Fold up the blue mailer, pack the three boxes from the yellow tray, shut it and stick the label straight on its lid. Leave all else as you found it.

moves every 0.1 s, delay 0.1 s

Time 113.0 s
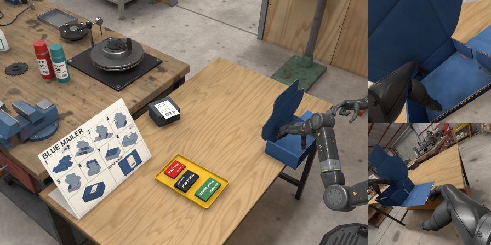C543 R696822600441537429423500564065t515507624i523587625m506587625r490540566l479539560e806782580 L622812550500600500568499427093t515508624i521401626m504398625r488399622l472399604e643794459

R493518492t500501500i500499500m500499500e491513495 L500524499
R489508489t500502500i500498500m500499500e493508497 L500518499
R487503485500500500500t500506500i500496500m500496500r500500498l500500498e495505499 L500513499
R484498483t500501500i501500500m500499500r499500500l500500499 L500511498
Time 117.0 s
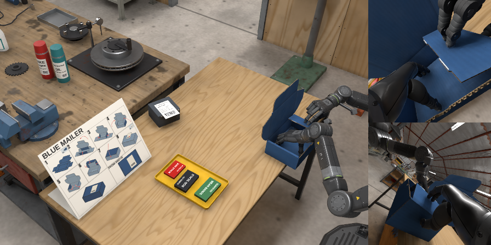C543 R645805574435569468450430449059t515510624i524585625m506583625r490540566l478539560e758799580 L622822550498600501569502427092t514507625i521399626m503399625r488399621l472399604e646798457

R497502499506502498500i500495500m500495500
R496504499513504494500i500496500m500495500
R496505498518505493500i500495500m500495500
R497505499519506493500i500495500m500495500
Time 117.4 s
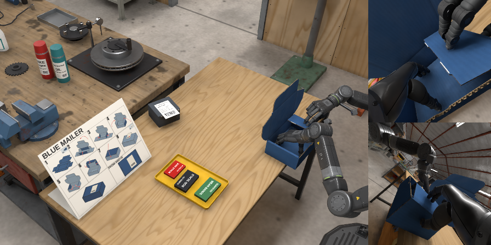C543 R645806574437574476446436445056t515510624i524584625m506579625r490540566l478539560e759797582 L622822550498600502569502427092t514506625i521399626m503399625r488399621l472399604e646798457

R497506498518505493500i500501500m500495500
R497507499518505494500t500508500i500497500m500497499r500500499l501500499
R497509498519505496500r500500498l501500498
R498509499519504497500r500500498
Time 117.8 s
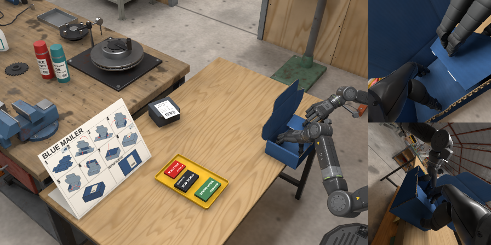C543 R644809574444583502437458435051t515512624i524582626m506575625r490540566l479539559e760793587 L622822550498600502569502427092t514506625i521399626m503399625r488399621l472399604e646798457

R498508499514503498500t500506500i499495500m500496500r500501498
R499508500509502498500m500495500l500501499
R499508501505501497500t500505499i500495499
R499507502503500497500t501505499i500495499m500495499r500500499
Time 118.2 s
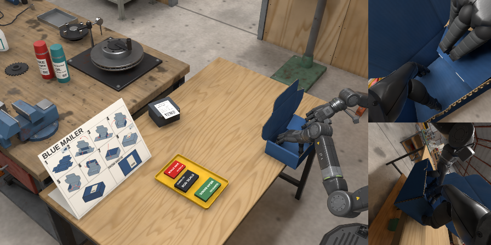C543 R644811574446582521432474431040t515520624i523578626m506572625r490541564l479539557e760793587 L622822550498600502569502427092t514506625i521399626m503399625r488399621l472399604e646798457

R499506502502500497500
R499505502t501504500i500497500m500496500
R500503502500500500500i500497500m500496500
R500502503498500501500t500505499i500497500m500496499
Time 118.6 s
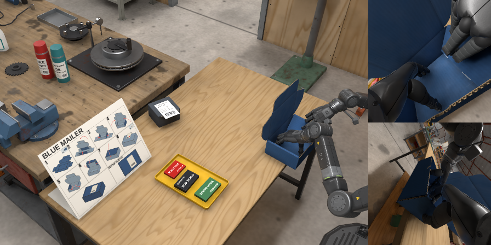C543 R645813575449582524432478431034t515523624i523574625m506569624r490541563l479540557e759793587 L622822550498600502569502427092t514506625i521399626m503399625r488399621l472399604e646798457

R500502504497500502500t500506499i500496500m500494499r500500499l500500499
R501501505497500502500t501507499i500495500m500493499
R501501505497500503500t501507499i499494499m500492498r500500499
R500500505496500503500t501508499i499493499m500490497r500500499l500500499
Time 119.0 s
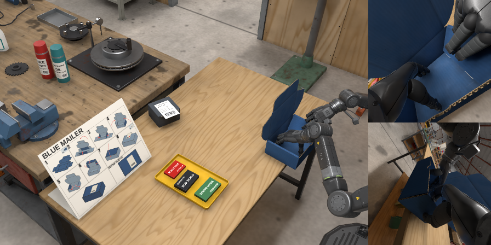C543 R645813576447582522432474431028t515527623i524572625m506568625r490541562l478540556e761793587 L622822550499600502569502427092t514506625i521399626m503399625r488399621l472399604e646798457

R500500505496500503500t501508498i499494499m500489497
R500500505497500503500t501509498i500495499m499489497r500501499
R501500504497500503500t500510497i500495499m499489496r500501499l501500499
R500499504497500503500t500510497i500496499m499488495r500501499
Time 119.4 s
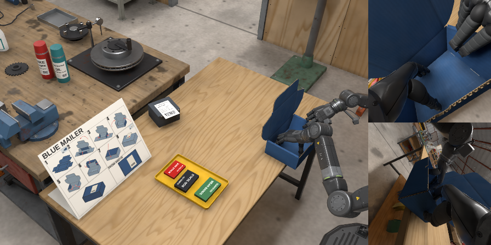C543 R646813577443580518434468432019t516531623i523565624m507564625r490541561l478540555e763793587 L622822550499600502569502427092t514506625i521399626m503399625r488399621l472399604e646798457

R500498504t501510497i499495499m499488495r500500499
Rt501511498i499494499m499487495r500500499
R499498503t501512497i499493499m499486494l500501499
Rt501513496i499492498m499484493r499501499 Lt500491502m500503501
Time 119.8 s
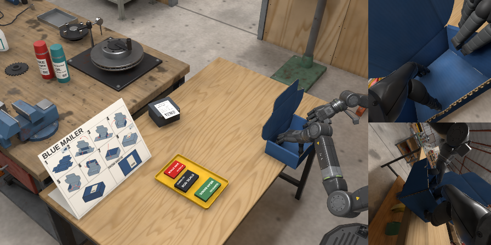C543 R646814577441579516435465433015t515533623i523564624m506564626r490541560l479540554e764793587 L622822550499600502569502427092t515506625i521399626m504398625r488399621l472399604e646798457

Rt501515495m499483493r499501498
Rt501516494i499491497l500500499
Rt502517494m500483492r500500499
R499498503498501502500
R500497503495501505500t502519493i499490497m499481491r500500499 Li500501500
R500496504493500506500
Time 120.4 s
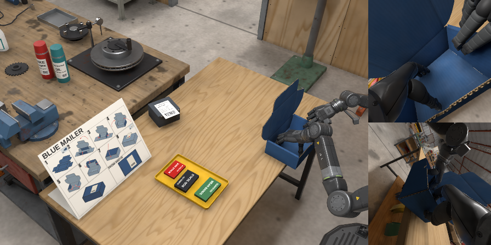C543 R646813577440579514435463434014t515534623i523563624m508563626r490542558l478541553e765793587 L622822550499600502569502427092t515506625i521399626m504398625r488399621l472399604e646798457

Rt502521492i499489496m497480490r500501499l500500499
Lt500494501i500499500m500502501
Rt503523491i498489496m499479489r500501499l500501499 Lt500496501i500498500
hold
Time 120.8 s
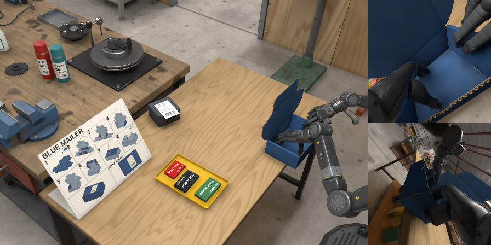C543 R646813578437577510437457435014t514534623i523562624m504563626r490543557l478541552e766794586 L622822550499600501569502427092t515506625i521399626m504398625r488399621l472399604e646798457

hold
Lt500493501i500501500m500503501
Lt500492501
R501496501497500503500i499489496m496479488r500500499
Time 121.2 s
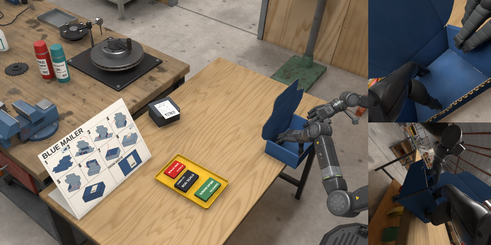C543 R646813578437577511437457435014t515534623i523562624m509563626r490543557l478542551e766794586 L622822550499600501569502427092t516506625i521401626m504398625r488399621l472399604e646798457

R501495501494500505500 Lt499493501i500497499
R501494501495501505500 Lt499495501i500496499m500502501
Lt500496501
R500494501499500502500 Lt500497501i500496499m500501501
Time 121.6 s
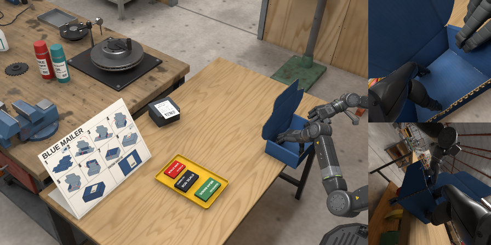C543 R646813578434575507438452438014t515533623i524562624m510563626r490543556l478542551e767795585 L622822550499600501569502427092t515507624i521401626m504398625r488399621l472399604e646798457

Rt504524490m495478487 Lt500498501i500497499
hold
hold
Lt499496501i500499500
Lt500494501i500501500m499502501
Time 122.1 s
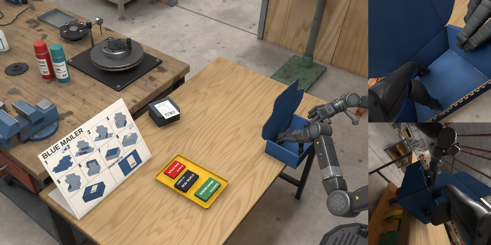C543 R646813578434575507439451438014t516533623i524561624m512563626r490543556l478542551e767795585 L622822551499600502569502427094t516507625i521399626m505399624r488399621l472399604e646798457

R500493501t503524491m493477487 Lt500493501i500501500
Lt500494501
Lt500496501i500499500m500501501
Lt500497501
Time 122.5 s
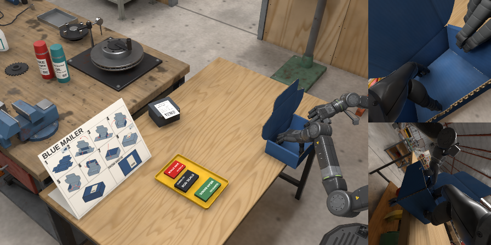C543 R646813578434575507439451438014t516533623i524561624m510562626r490543556l478542551e767795585 L622822550499600501568502427094t515507624i521399626m505399624r488399621l472399604e646797457

Li500499500
Lt499498501
hold
Lt499496501m499501501
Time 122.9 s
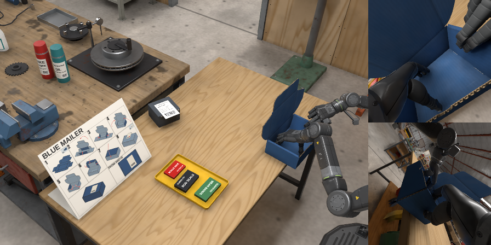C543 R646813578434575506439451438014t516533623i524561624m510562626r490543556l478542551e767795585 L622822551499600502569502427094t516507624i521398625m505399624r488399621l472399604e646798457

Rt504521492i499492497m495479489 Lt500494501i500501500
R499495500t502509497i499497499m497491496
R498498498500500500500t499500500i500501500m499500500
R497499496504500495500t499499500m499501500 Lt500496501
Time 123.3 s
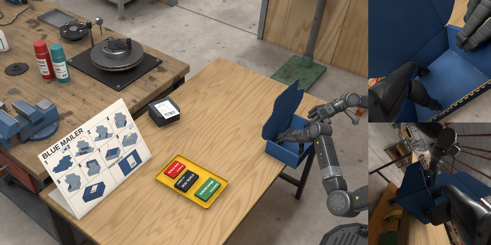C543 R646813578434575507439451438016t517532624i524561624m510563626r490543556l478542551e767795585 L622822550499600501569502427093t515507624i521399625m505398624r488399621l472399604e646797457

R495499495508499490500t500499500i500502500m501502500 Lt500497501i500499500
R494500496509499488500t500500499i500502500m500502500 Lt500498501
R494501496510499487500t500498499i500504500m500504499r500500501 Lt500499500i500499500m500501501
R495501497510500486500t500498500i500505501m498505499r500500503l500499501 Lt500498500
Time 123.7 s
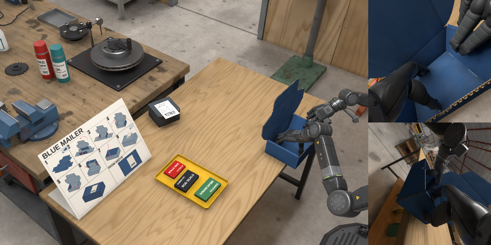C543 R645813577445582514434467433024t516527624i524565625m510566627r490543556l478542551e763792588 L622822551499600501569502427094t515507625i521398625m504398624r488399621l472399604e646797457

R495501498510500486500t499499500i499506500m498503499r500499504l501497503 Lt500495501i500502500m500502501
R496502498511499486500t499500501m497500500r500498506l501498506 Lt500494501
R496502498511499487500t499499500i499502500r500498507l501499507
R498501499507500491500t500505499i500496500m498497499l500500504 Lt500497501i500499500
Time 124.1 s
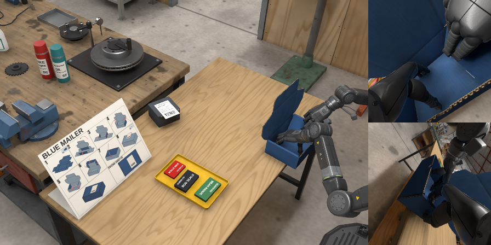C543 R644813576461588527430491429032t515524624i523572625m508569626r490541562l479539556e754788590 L622822550499600502569502427092t515506624i521400625m505398624r488399621l472399604e646798457

Rt501512498i500493500m499494498r500500499l500500499 Lt500498501m499501501
Rt501518496i500490499m499491497l501500497 Lt500499501i500499500
R499500500t501515496i499492498m500494498r500500497 Li500499500
Rt501511497m500496499r500500497l501501498 Lt500499500
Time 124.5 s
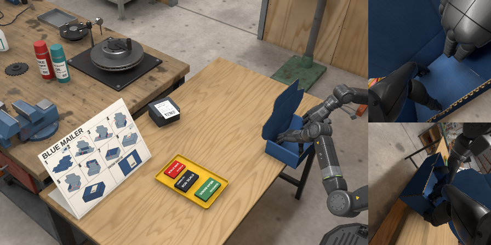C543 R645814577467589531429498429020t515530624i523566625m506564624r490541563l479539556e750787591 L622822551499600501569502427094t515507625i521398625m504398624r488399621l472399604e646798457

Rt501507498i500498499m500499500l501501498
Rt500504500i500500501m500500501r500500497l500500498 Lt501498500m500501501
R499499499499499501500t501513497i500496500m500496499l500500498
R500499501497499503500t502524491i499490497m499490496r500501498l500501498 Lt500498501
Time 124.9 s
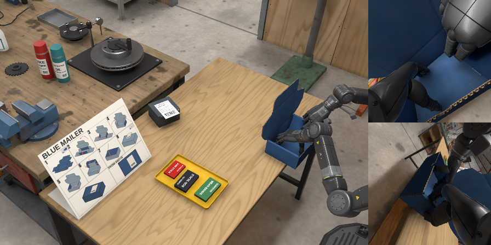C543 R645814577467589531430498429020t515529624i523565625m506563624r490541560l479540554e750787591 L622822551499600501569502427095t515508624i521397625m504398624r488399621l472399604e646797457

R501499502494500505500t503529488i499488496m499489495r500501498
R502498502493500507500t503529488i498486495m499486494l500501499 Lt500499501
R502498502493500507500r500501498l500501499
R502497502493500507500 Lt500496501i500501500
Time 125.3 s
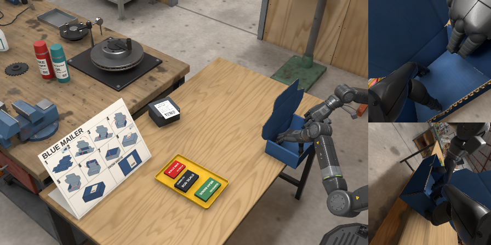C543 R646814578460588524431487429014t515534623i523564624m506563624r490542557l479541552e754788591 L622822551499600501569502427094t515508624i521397625m504399624r488399621l472399604e646798457

R502497502494500506500t504526489r499501499 Lt500495501m500501501
R501497502494500506500i499486495m500484493l500500499 Li500501500
R501497502495501505500 Lt500496501
R501497502496501505500 Lt500497501i500499500
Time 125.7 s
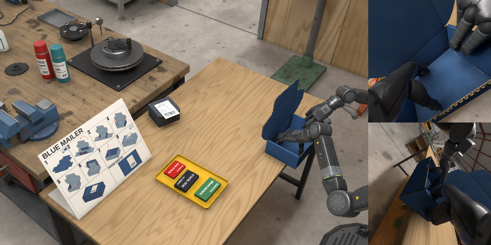C543 R646814578452587516432475431013t515535623i524563624m507564625r490542556l478542551e759789590 L622822550499600501569502427094t515508624i521399625m505399624r488399621l472399604e646798457

Rt503523490m498483492 Lt500498501m499501501
hold
hold
Lt500497501
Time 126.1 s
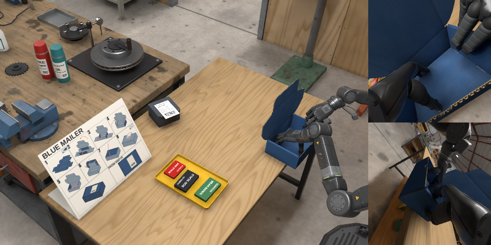C543 R646814578450585514433472432011t515536622i524562624m508563625r490543556l478542551e761790590 L622822551499600501569502427094t515508624i521397625m505399624r488399621l472399604e646798457

hold
Li500501500
Lt500495501
hold
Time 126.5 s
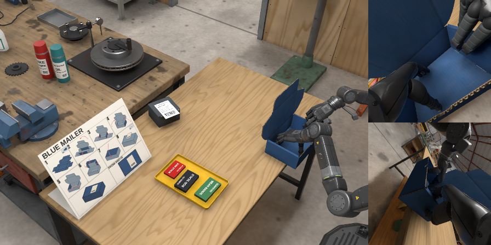C543 R646814578450585514433472432011t515536622i524562624m508563625r490543556l478542551e761790590 L622822551499600501568502427094t515507624i521398625m504399624r488399621l472399604e646798457

Lt500496501
Lt500497501i500499500
Rt504522491 Lt500498500
hold
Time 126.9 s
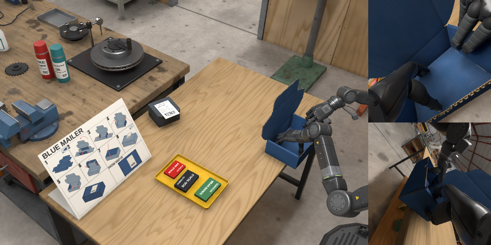C543 R646814578450585514433472432011t515536622i524562624m508563625r490543556l478542551e761790590 L622822551499600501568502427094t515507624i521397625m504399624r488399621l472399604e646797457

hold
Lt500498501
Lt500498501
Lm500500501
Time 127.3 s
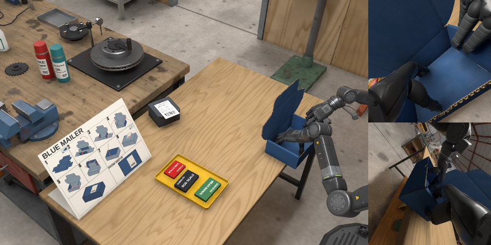C543 R646814578450585514433472432010t515537622i524561624m508562625r490543556l478542551e761790590 L622822551499600501568502427095t515508624i521397625m504399624r488399621l472399604e646797457

Rt504524490i497486495m498482491
Lt500496501i500501500m500501501
Lt500495501
hold
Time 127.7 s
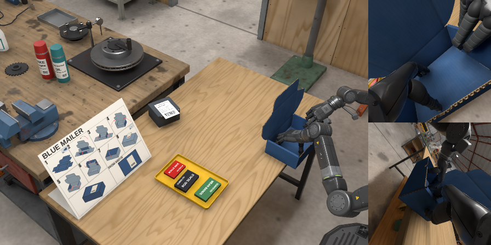C543 R646814579450585514433472432005t516538622i522557623m508559624r490543556l478542551e761790590 L622822551499600501569502427094t515508624i521398625m505399624r488399621l472399604e646798457

Rt503524490i499490497m497485493 Lt500496501
R500497499499500500500t503522490i499492497m497487494r500501499 Lt500497501i500499500m499501501
R499498499500500495500t502516494i499495499m498490496 Lt500498500
R497500499503500488500t502512496i500497499m500492496
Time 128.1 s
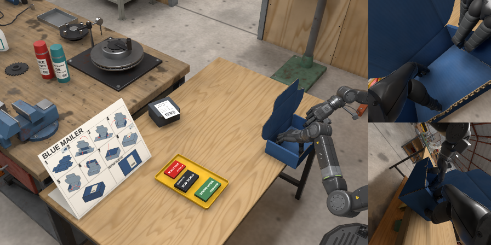C543 R646814578450586514432472432005t515538623i523556624m505559625r490543556l478542551e761790590 L622822551499600501569502427095t515508624i521397625m504399624r488399621l472399604e646797457

R497501499504500484500t502510497i500498499m500493496 Lm500500501
R497503499504500484500t502508497i500499499m500494497 Lt500499501
R498506500502500489500t501507498i500499500m500495498
R499510500t501506498i500499500
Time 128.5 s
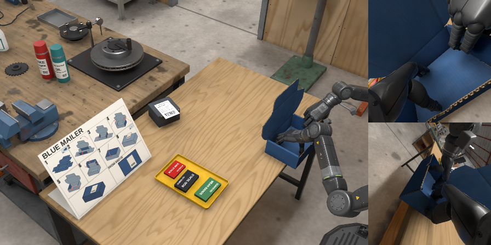C543 R646814578468593518429489431006t515537623i523557623m506558624r490543556l478542551e752786592 L622822550499600501569502427095t515508624i521397625m505398624r488399621l472399604e646797457

R500513500t501505499i500500501
R500514500500500499500t501504499m500496499
R501514500 Lt500498500
R501515500m500497499 Lm499502501
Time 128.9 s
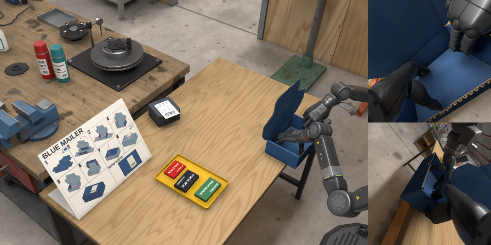C543 R646815578469593518429490431006t515536623i523558625m506558624r490544555l478542550e751786592 L622822550499600501569502427094t515507625i521397625m505398624r488399621l472399604e646797457

R501515500t501506498m500498499 Lt500497501i500501500
Lt500498501
R501511500
R501507500 Lt500499500i500499500m500502501
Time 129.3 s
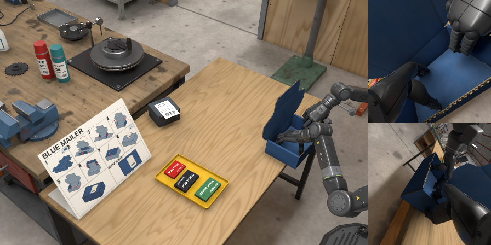C543 R646816578469593519429490430007t514536623i523557625m507558624r490544555l478542550e751786592 L622822550499600501569502427094t515506625i521398625m504398624r488399621l472399604e646797457

R501504500t501505499m499498500
R501501500t501506499m499497500 Lt500499500
hold
R500501500i500499499m500496498 Lt500499500
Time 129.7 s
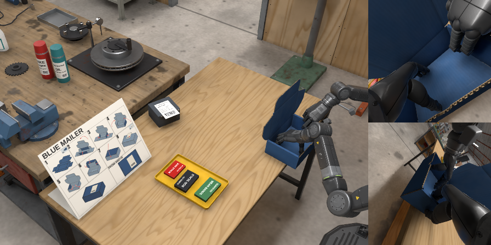C543 R646815578470594518429491430007t514537623i523558625m506559625r490544555l478542550e751786592 L622822550499600501569502427095t515508624i521397625m505398624r488399621l472399604e646798457

Ri500498499m500495498
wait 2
L500500498m499500501r500499500
L500491499t500501500i500499499m499499501r500498500l500499500
L500490500t500503500m499498501r500496500l500498499
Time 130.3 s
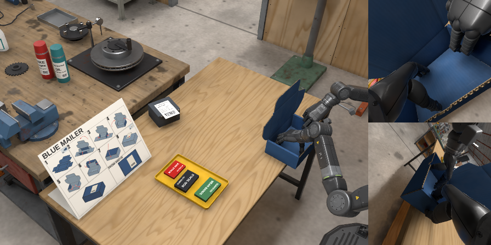C543 R646816578470594518429491430006t514537624i523558624m506558625r490543555l478542550e751786592 L622821550499600500569501427095t515507624i521397625m504398625r488398621l472399604e646797457

Lt500504499i500497499m500497500
L501497499
Lr500499500l500499499
hold
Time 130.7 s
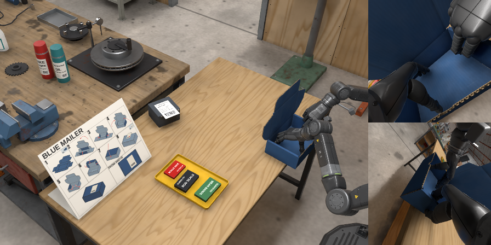C543 R646816578470594518429491430006t514537624i523557624m506558625r490543555l478542550e751786592 L622819550500600500569500427096t515511623i521396625m504395625r488395621l472397603e645797458

hold
hold
B506504498
B516512494
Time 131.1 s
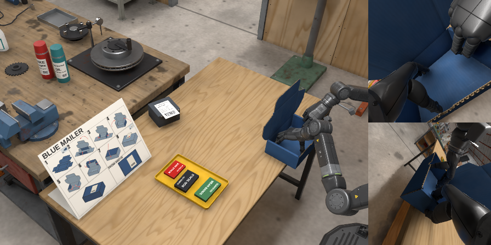C543 R646815579470594518429491430006t514537624i523557624m506558625r490543555l478542550e751786592 L622819550500600500569500427096t515512623i521395624m504395625r487394621l473400604e645797458

Ri500499500 B527520490
Rt502504499i500500501r500499501l501500501 B536527488
Rr500499502l501499502 B543532486
Rt501506499i500499500 B549536483
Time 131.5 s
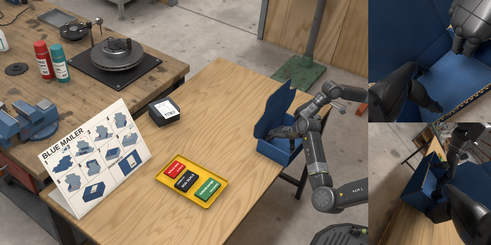C543 R633815581471594519427491433007t515536624i523558625m506558624r490543556l478542551e740786592 L608819554500600500567500425096t515512623i521395624m504395625r487394621l473400604e632797460

Rt501507498i500499499 B551537482
Rr500500499l500501499 B549535483
B545533484
B539529486
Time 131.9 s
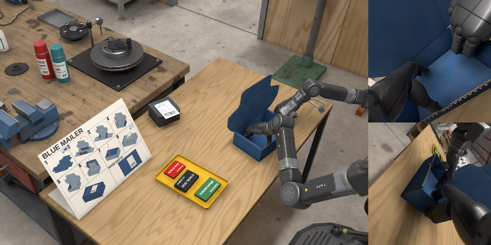C543 R612816587472594520423491437006t515536624i523557625m506558624r490543557l478541552e720786592 L585819561500600500563500422096t515511623i521395624m504395625r487394621l473400604e605797466

Rt500507498r500500499 B531523489
B521515493
B510507496
hold
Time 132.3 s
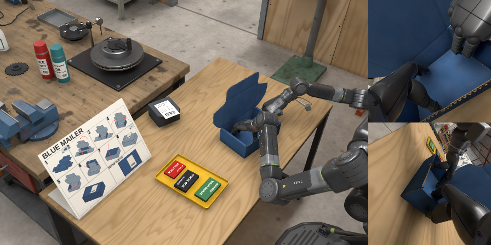C543 R600816591473594521421491439006t515536624i523557625m506558624r490543556l478542551e707786592 L573819565500600500560500420096t515511623i521395624m504395625r487394621l473400604e587797471

hold
hold
hold
hold
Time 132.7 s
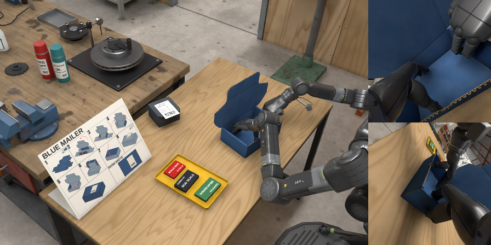C543 R601816591473594521421491439006t515537624i523558625m506558625r490543556l478542551e707786592 L574819565500600500560500420096t515511623i521395624m504395625r487394621l473399604e586797471

hold
hold
hold
R500499499t500504499m500497499 L500479500t500491501i500504501m500505500r500505500l500505502
Rt500501500i500499500m500499500 L499459500t500486501i500510501m500511500r500511500l500510504
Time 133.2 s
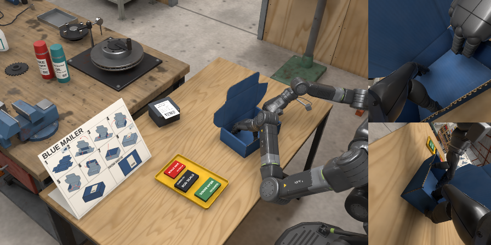C543 R601816591473594521421491439006t515537624i523558625m506558625r490543556l478542551e706786592 L574819565500600500560500420096t515511623i521395624m504395625r487394621l473399604e586797471

Rt500499500i500501500m500501500 L498452501t500485500i500511500m500513500r500512500l500512504
R501496499t500499500i500502500m500502500 L498459499t500488500i500508499m500513500r500512500l499505501
R501483498t500498500i500503500m500502500 L495470496500499500500t500494500i500508499m500506500r500511500l499501500
R502468497t500497500i500503500m500503500 L491479492500498500500t500496500i500505500m500505500r500505500l499498499
